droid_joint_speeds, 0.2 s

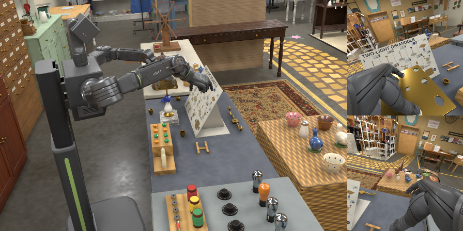R joints 3 112 8 112 99 -49 65, 502 -359 398, 21 44 -87, 90 -44 0, 53, tips 12 -5 104, 12 84 105, 5 37 62, -8 34 55, -18 33 50. L joints 78 66 -79 115 83 -47 43, 508 166 231, -12 -44 -89, -97 26 0, 48, tips 13 2 104, 12 -80 104, 5 -38 53, -8 -34 48, -18 -35 43. Torso joints 704. Base. Camera -21 -1568 961, 27 84 -46, 94 -34 -7

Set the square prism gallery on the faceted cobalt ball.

[-0.01, 0.00, 0.00, 0.00, 0.00, 0.00, 0.00, 0.35, 0.000, 0.000, 0.000, 0.000, 0.000, 0.000, 0.000, 0.000, 0.000, 0.000, 0.000, 0.000, 0.000, 0.000, 0.000, -0.15, -0.01, -0.03, -0.10, 0.11, 0.16, -0.11, 0.59, 0.000, 0.000, 0.000, 0.000, 0.000, 0.000, 0.000, 0.000, 0.000, 0.000, 0.000, 0.000, 0.000, 0.000, 0.000, 0.000, 0.000, 0.000, 0.00]
